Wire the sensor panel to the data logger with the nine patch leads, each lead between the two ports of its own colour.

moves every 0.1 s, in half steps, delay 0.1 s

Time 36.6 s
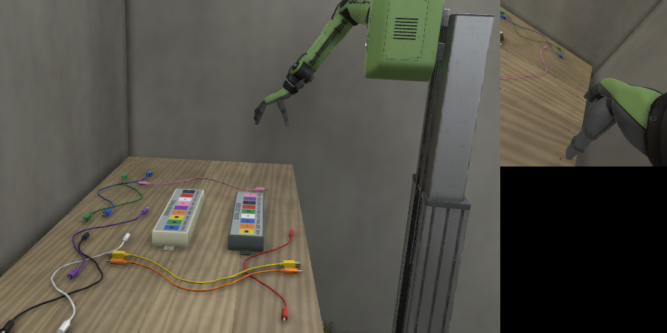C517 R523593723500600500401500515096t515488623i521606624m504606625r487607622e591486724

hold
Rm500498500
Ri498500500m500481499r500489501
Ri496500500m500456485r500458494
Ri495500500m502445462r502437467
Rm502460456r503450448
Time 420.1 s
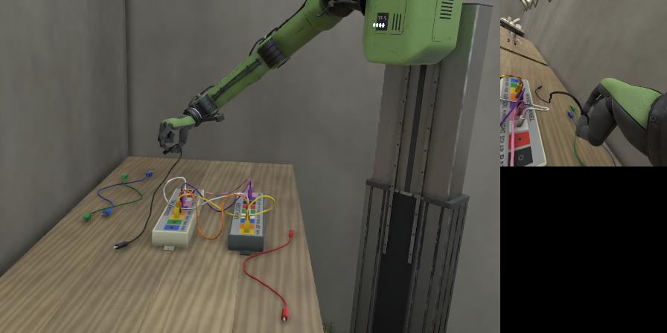C517 R441600619476588459436454439003t518534607i518557608m507545562r489544555e519523649

R528502494466514470500
R528504496466514470500
R526510496466516470500
R524518496470518472500
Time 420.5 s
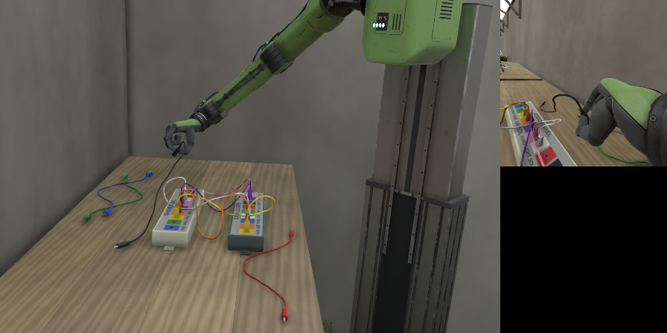C517 R447600617490578438420457458003t518534607i518557608m507545562r489544555e521527647

R518524498478518478500
R512530498486518484500
R506532498492516490500
R500528498498514494500
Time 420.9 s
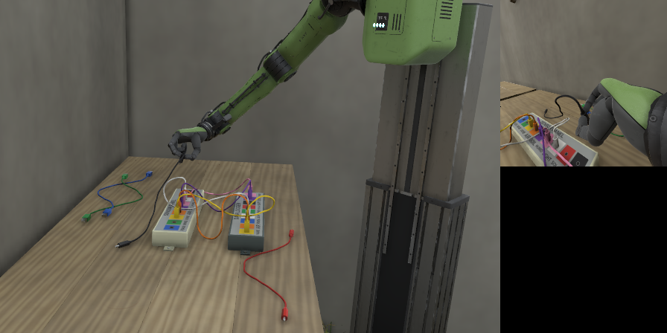C517 R451605616493567426409466477003t518534607i518557608m507545562r489544555e525533644

R500518500
hold
hold
R500500500500500500500
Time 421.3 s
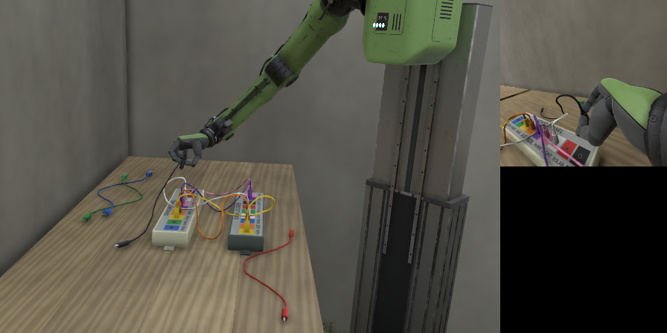C517 R452609616490567426407468483003t518534607i518557608m507545562r489544555e526536642

hold
hold
R506512496494508488500
R514524492486516478500
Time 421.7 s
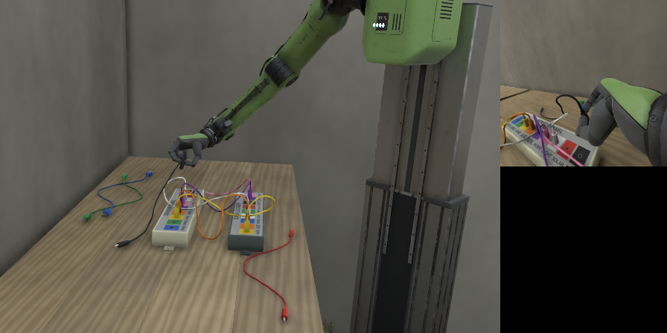C517 R451609616490567426407468484003t518534607i518557608m507545562r489544555e526536642

R516528492484518476500
R514528492486518478500
R512526494490516482500
R510524496492514484500
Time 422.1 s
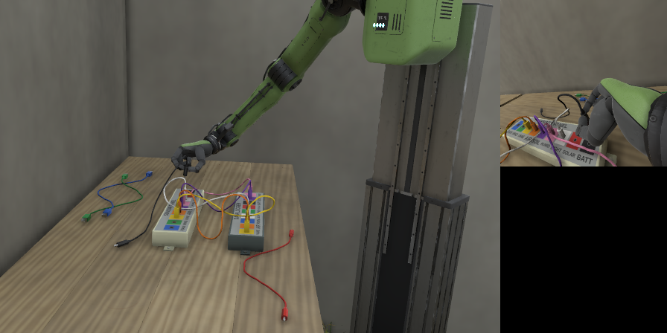C517 R454615614491560420401483498003t518534607i518557608m507545562r489544555e528539640

R508524498494514486500
R506522498494512490500
R504520498496510492500
R502518498500508494500
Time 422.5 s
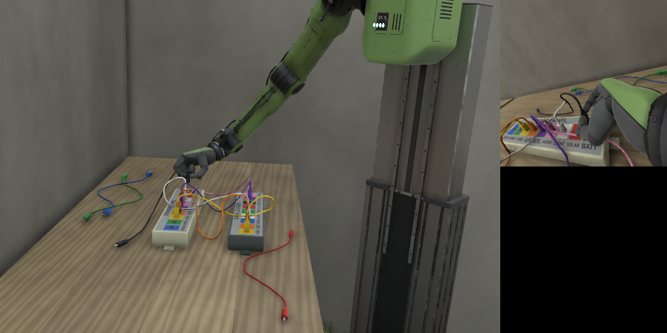C517 R456620614489556418401493509003t518534607i518557608m507545562r489544555e530542638

R502510498
R502504498500502498500
R500500500
hold
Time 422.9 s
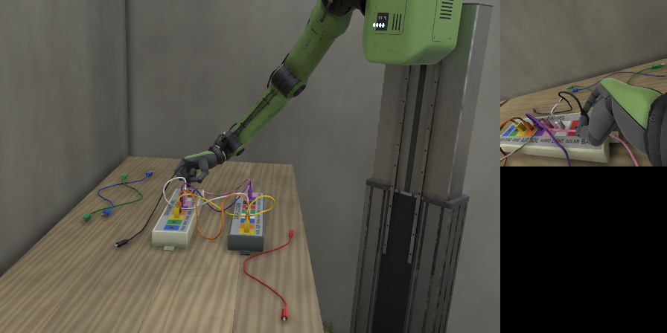C517 R456622613487556418401496513003t518534607i518557608m507545562r489544555e531543637

hold
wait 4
R502500500500500502500
R502504500502500504500
R502508500
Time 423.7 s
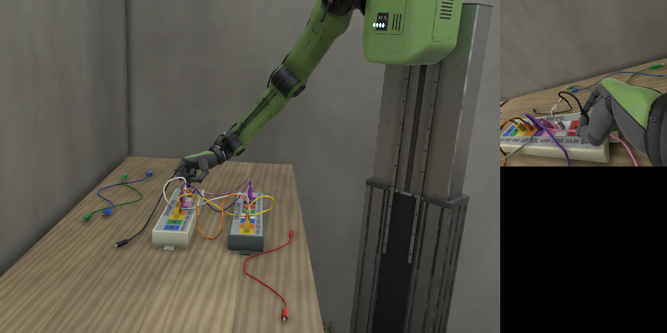C517 R456622613487556418401496513003t518534607i518557608m507545562r489544555e531543637

R502508500500502502500t500509496m500500501
R500508498500504500500
R500508498
R500504500500502500500
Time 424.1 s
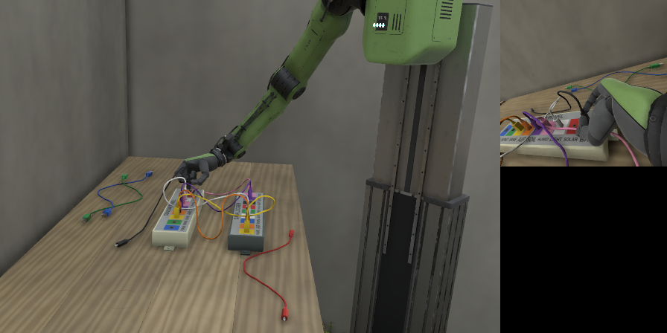C517 R456624613485556419401495515003t518533607i518557608m507545563r489544555e531545635

Rt500510495i502490494
Rt500512494i502489493
Rt501514493i503487492
Rt501516491i503485490
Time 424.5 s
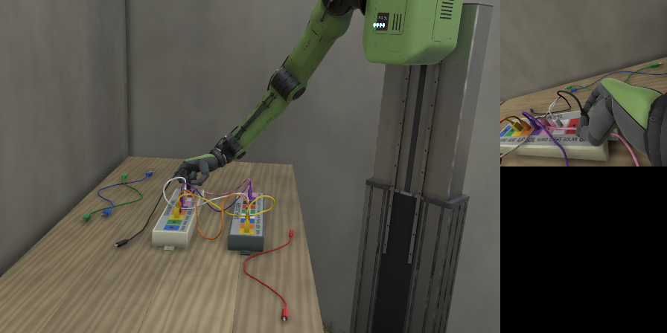C517 R456624613484556419401495515003t518533607i518557608m507545563r489544555e530545634

Rt501518490i504484489
Rt501519489i504482488
R500506500500502500500t501518490i503484489
R500510500t501519489i504482488
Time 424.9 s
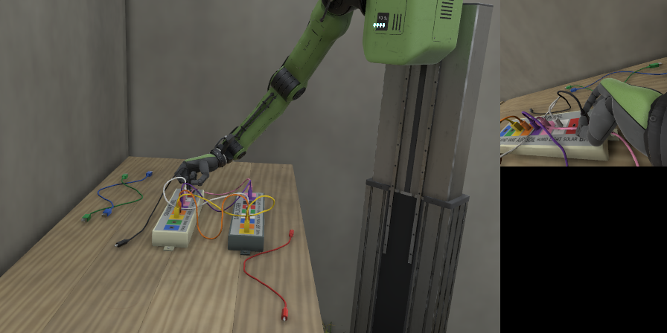C517 R456624613484556419401495515003t518534607i519557608m507545563r489544555e531545634

R502508500500502500500
hold
hold
hold
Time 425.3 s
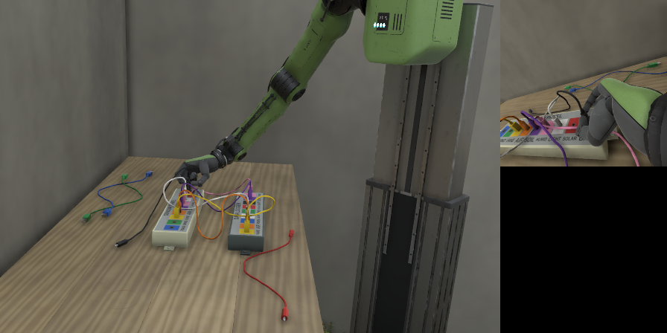C517 R456625613483556419402494516003t518534607i519557608m507545563r489544555e530546633

hold
hold
hold
hold
R500508500500502500500t502523485i505479484
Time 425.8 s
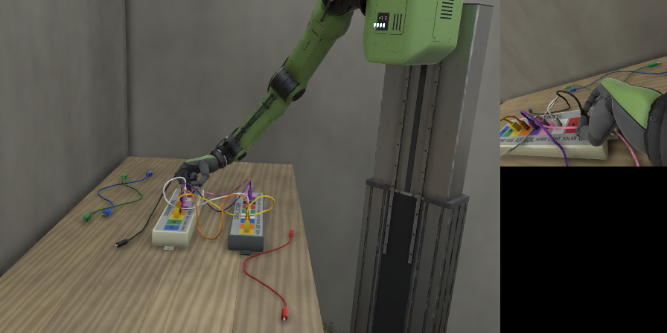C517 R457625613483556419402494516003t518534607i519557608m507545563r489544555e530546633

R500512500500504500500t502524485
R502516500
R502518500502504498500
R502516502
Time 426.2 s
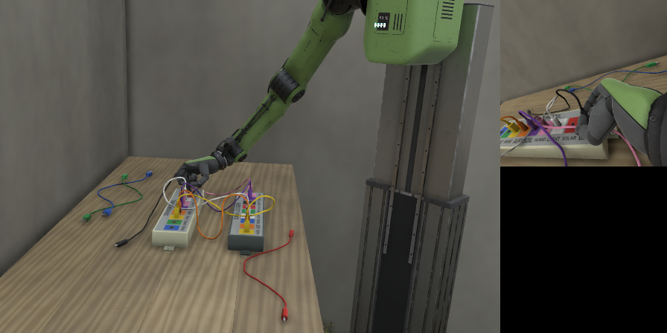C517 R456626613481556419402494518001t520535606i518557607m507545563r489544555e530547631

R504510502
hold
hold
R506512502500502500500
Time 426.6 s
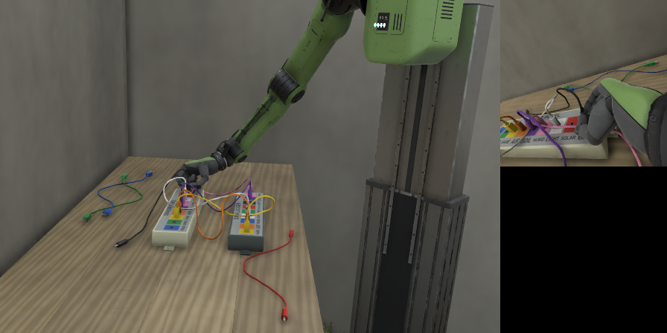C517 R456627613481557420402494519001t520535606i518557607m507545563r489544555e529547631

R510514502
R510514502500502498500
hold
Rt501523485i505479485
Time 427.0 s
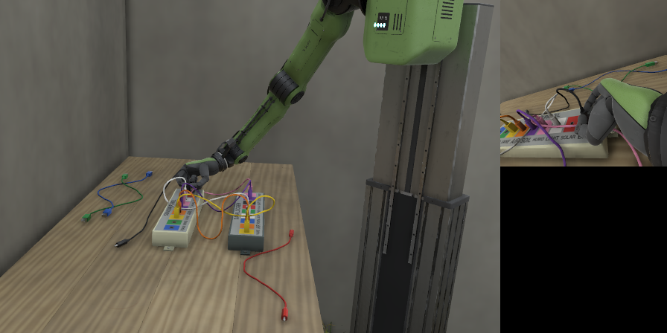C517 R456627613480556420402493519001t520535606i519558607m507545563r489544555e529548629

hold
R508512502t500518489i504483489
R504508502500500498500t499506497i501493497
R502502500500500500500t500499500i500501500
Rt500498500i500502500
Rt500496501i500503500
Rt499496500i499504500
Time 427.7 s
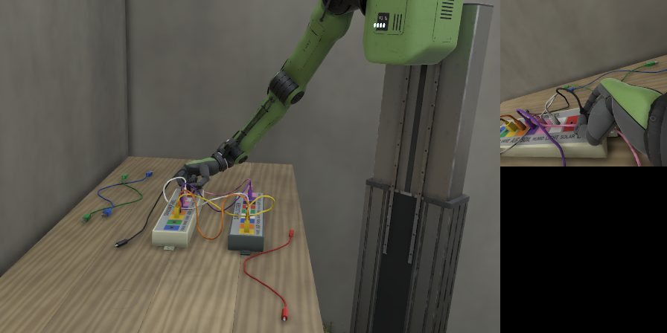C517 R456627613481556420402493519003t521534606i518559608m507545563r489544555e529548630

R500498498500500500500t498492501i499508500m500499505r500498504
Rt497495500m500498507r500499505
R502496502m500498507r500499505
R506492510500496502500i500501500m500500506r501499505
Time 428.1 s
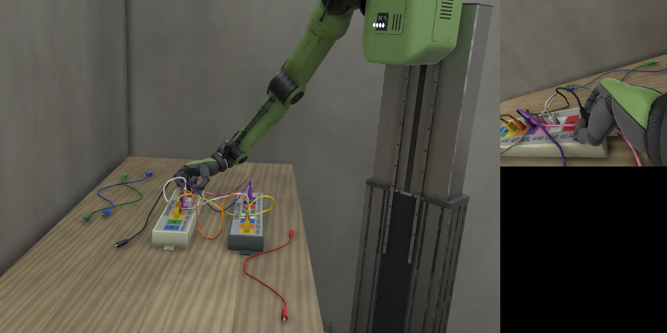C517 R456627613481556420402493519014t519526607i517567608m507544567r489542559e529548630

R508482520502492502500t499500500r501499505
R508464528502486504500m500500503r500499504
R506446532502478508500r500499503
R504422534502470508500
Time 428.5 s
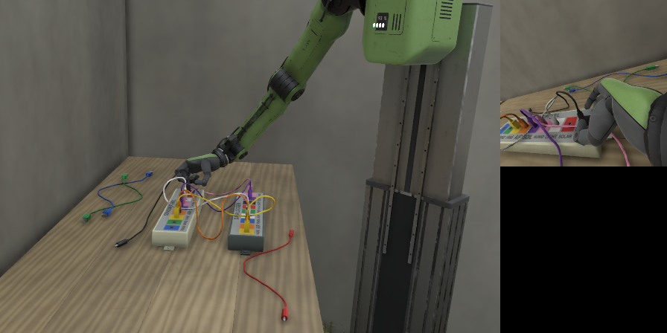C517 R458623617485557419401491513014t517526606i517568608m507544573r490541565e530545634

R500404538506462506500
R494400550518462496500
R490410560528468486500
R489448568538484478500
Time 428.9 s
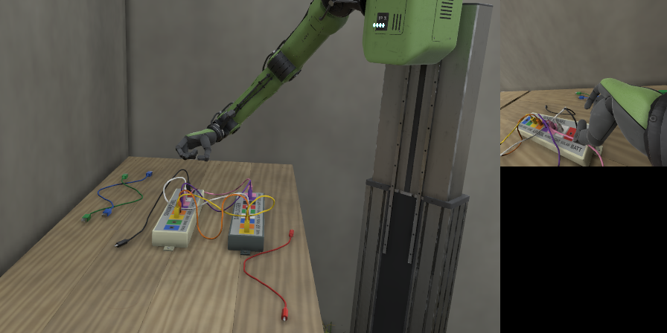C517 R458605627504562422401489487014t517526606i517568608m507543574r490540566e526529649

R487488572548504474500
R489516570548520476500
R491530568544530484500
R493538564540536490500
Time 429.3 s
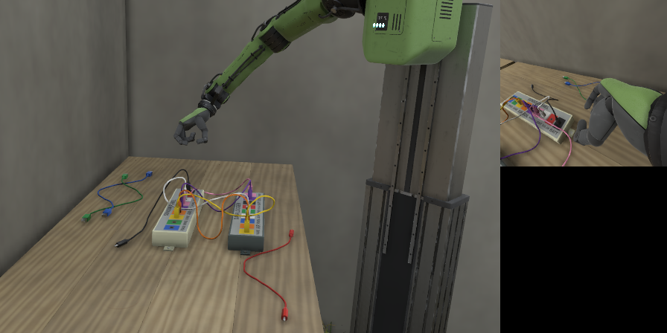C517 R456600643518582445402513487014t517526606i517568608m507543574r490540566e519509656

R494536558536540496500
R496534554532542500500
R498530552530544504500
R500524548526546508500
